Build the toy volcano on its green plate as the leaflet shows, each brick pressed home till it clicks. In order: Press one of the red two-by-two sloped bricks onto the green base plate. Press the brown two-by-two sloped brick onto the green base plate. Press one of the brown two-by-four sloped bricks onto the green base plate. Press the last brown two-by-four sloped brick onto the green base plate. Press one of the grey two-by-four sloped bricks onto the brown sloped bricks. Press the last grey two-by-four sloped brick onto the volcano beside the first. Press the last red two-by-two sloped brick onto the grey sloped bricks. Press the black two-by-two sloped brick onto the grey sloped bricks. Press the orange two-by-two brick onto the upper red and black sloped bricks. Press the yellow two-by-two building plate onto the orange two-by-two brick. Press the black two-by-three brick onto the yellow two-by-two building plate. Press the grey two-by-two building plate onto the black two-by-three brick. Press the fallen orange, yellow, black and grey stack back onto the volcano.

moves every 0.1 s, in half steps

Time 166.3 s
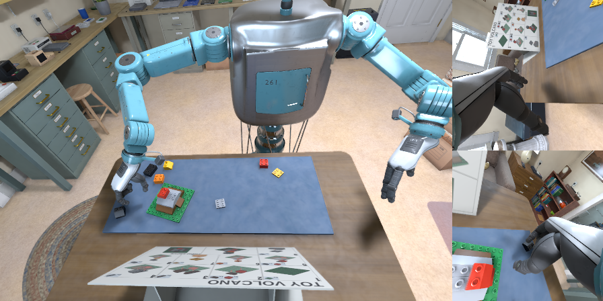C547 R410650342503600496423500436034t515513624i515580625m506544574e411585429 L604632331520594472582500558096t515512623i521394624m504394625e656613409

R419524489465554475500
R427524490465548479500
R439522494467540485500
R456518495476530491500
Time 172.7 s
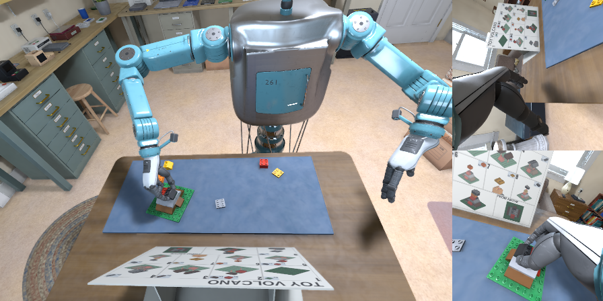C547 R439652346536593488468500405016t515525624i515566625m506545563e408583440 L604632331520594472581500558096t515512623i521394624m504394625e655613409

R499502497
R498502495
R498502495
hold
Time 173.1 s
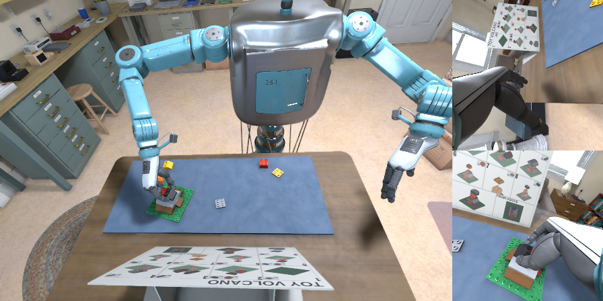C547 R438653345536593488468500405016t515525624i515566625m506545563e408584439 L604632331520594472582500558096t515512623i521394624m504394625e655613409

R500500500
R503500504
R503502504
R502502501
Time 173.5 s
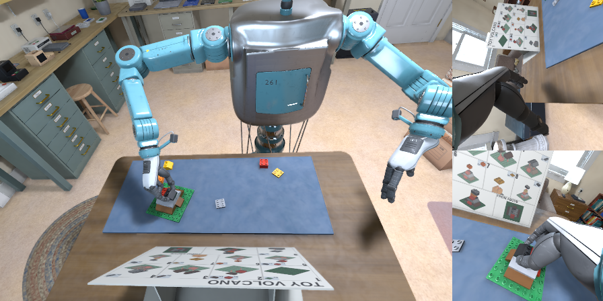C547 R439653345535593488467500405016t515525624i515566625m506545563e408584439 L604632331520594472582500558096t515512623i521394624m504394625e655613409

hold
R500502500
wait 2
R500504500t502522493i503478492m500500501
R500508500t504535486i506466484
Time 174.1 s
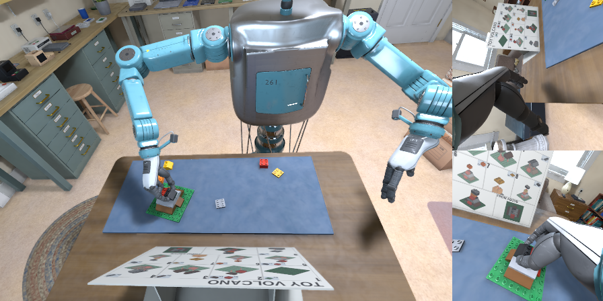C547 R439653345536593488468500405015t515525624i515566625m506545563e408584439 L604632331520594472582500558096t515512623i521394624m504394625e655613409

R500512500t504539484i507463482
R500514500t504539483
R500516500503498499500i507463481m500500499
R500518500505498498500
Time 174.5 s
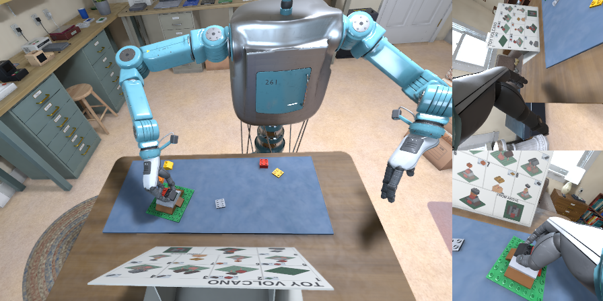C547 R439654345536593488468500405014t516526624i516565625m506545563e409584439 L604632331520594472582500558096t515512623i521394624m504394625e655613409

hold
R500518500
hold
hold
R502512501501500503500t502521494i503480494
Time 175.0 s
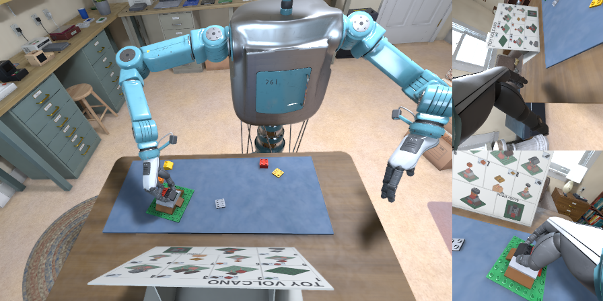C547 R439654345537592489468502405014t516526624i516565625m506545563e409584438 L604632331520594472582500558096t515512623i521394624m504394625e655613409

R502506501498500504500t500501500i500499500
R502504501t500499500i500501500
R500500500t500499500i500501500
Rt500498500i500501500
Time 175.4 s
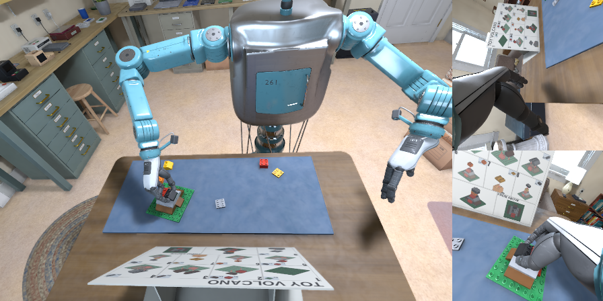C547 R439654345535593489468500405017t516524624i515567625m506545563e409584439 L604632331520594472582500558096t515512623i521394624m504394625e655613409

R499496502t500498500i500502500
R497484505501498503500t500491500i500509500m500499504
R492470512502496510500t500492500i500512500m500498507
R484456525506492520500t500495500i500508500m500498507
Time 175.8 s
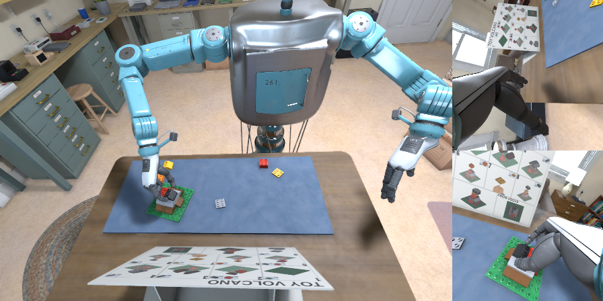C547 R438651346533594490470500405028t515517624i515576625m506543566e408583441 L604632331520594472582500558096t515512623i521394624m504394625e655613409

R474452541508488530500t500499500i500502500m500500506
R464476563511480547500m500501505
R455510578512476559500t500501500
R455538578512476559500i500499500
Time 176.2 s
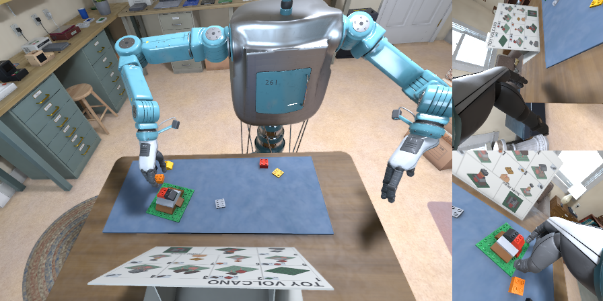C547 R431645357507600498480499402030t515516624i515578625m506543573e407578449 L604632331520594472582500558096t515512623i521394624m504394625e655613409

R460554567509478553500m500500501e500498529 Le500500500
R469548552504484539500
R481530535502490525500
R491516520502494514500
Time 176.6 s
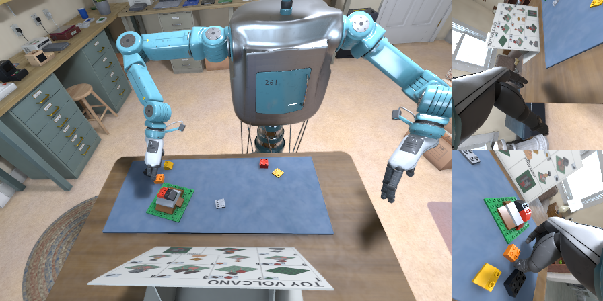C547 R421655371471596501495500400029t515516624i515577625m506543574e407577454 L604632331520594472582500558096t515512623i521394624m504394625e655613409

hold
hold
hold
R500514496500496500500
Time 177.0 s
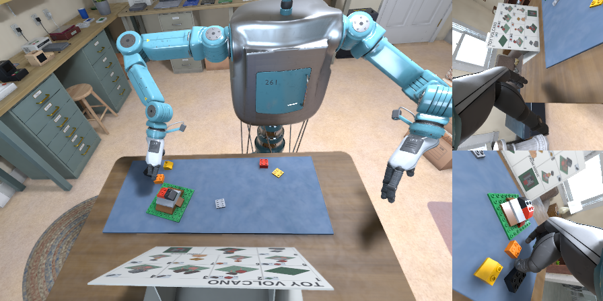C547 R421656372469595501496500400029t515516624i515577625m506543574e407577454 L604632331520594472582500558096t515512623i521394624m504394625e655613409

R500528491500494500500
R500534491500494500500
R501534494
R499526497
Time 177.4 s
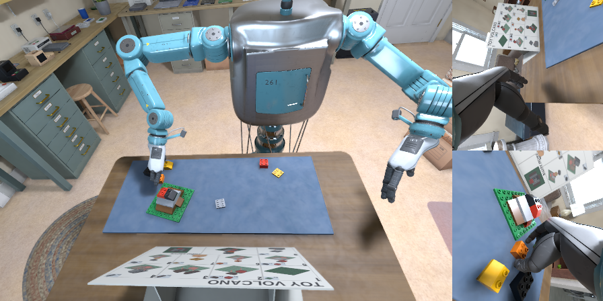C547 R421663370469595500500500400029t515516624i515577625m506543574e407579451 L604632331520594472581500558096t515512623i521394624m504394625e655613409

R500518500
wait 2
R500500500
hold
Rt500502500i500497500
Rt500505500i500495500
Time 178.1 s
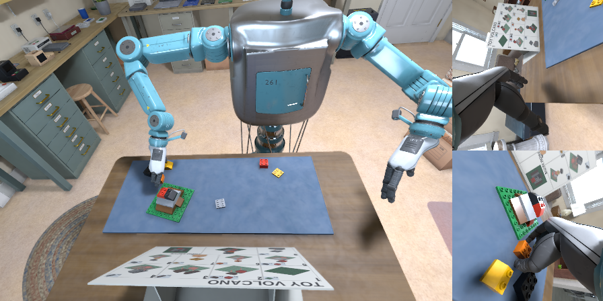C547 R421665370469595500500500400029t515517624i515577625m506543574e407580450 L604632331520594472582500558096t515512623i521394624m504394625e655613409

Ri500495500
Rt500504500i500495500
Rt500504500i500495500
Ri500495500
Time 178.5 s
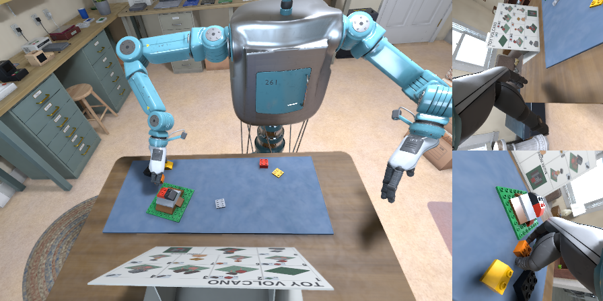C547 R421665370469595500500500400020t516522624i515571625m506543574e407580450 L604632331520594472582500558096t515512623i521394624m504394625e655613409

Rt500504500i500495500
Rt500504500i500495500
Rt499500500i500499500
Rt500505499i501494499m500500499
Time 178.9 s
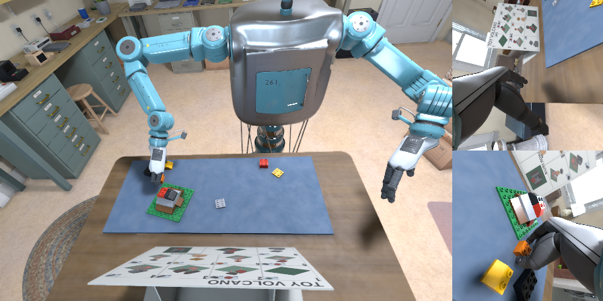C547 R421665370469595500500500400017t515523625i515568626m506543574e407580450 L604632331520594472582500558096t515512623i521394624m504394625e655613409

Rt500510498i501490497m500500497
Rt501513497i501487496
Rm500500497
Rt502514497i502488497m500500497
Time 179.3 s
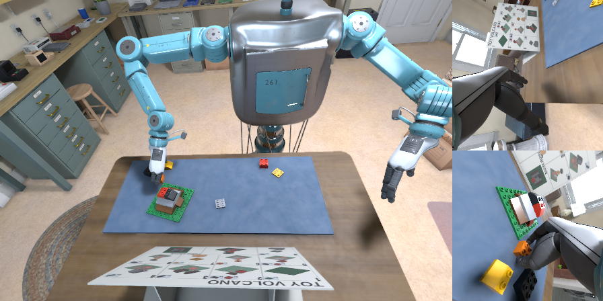C547 R421665370469595500500500400015t515524624i515566625m506543571e407580450 L604632331520594472582500558096t515512623i521394624m504394625e655613409

Rt501514497m500500497
R500494500m500500497
R500488500
R500480500m500500497
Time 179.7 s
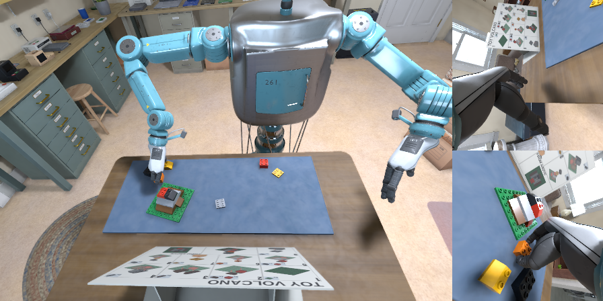C547 R421663370469595500500500400015t515525624i516566625m506544567e407579450 L604632331520594472582500558096t515512623i521394624m504394625e655613409

R500472500
R501468498m500500497
R502468496
R503474493
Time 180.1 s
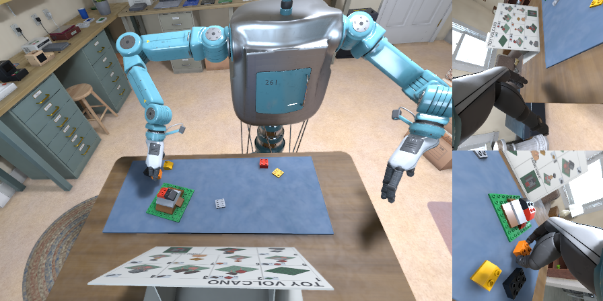C547 R421656370469595500500500400015t515525624i516566625m506544564e407578453 L604632331520594472582500558096t515512623i521394624m504394625e655613409

R506482492m500501499
R505490494
hold
hold
hold
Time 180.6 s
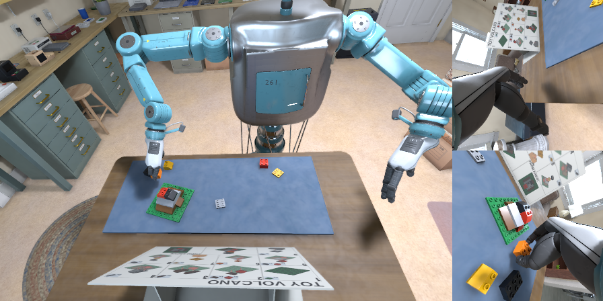C547 R422654369469595500500500400016t515525624i516566625m506545563e407578453 L604632331520594472582500558096t515512623i521394624m504394625e655613409

R505490494500488500500
R509476486500474500500
R515468478500460500500
R519464474501450498500
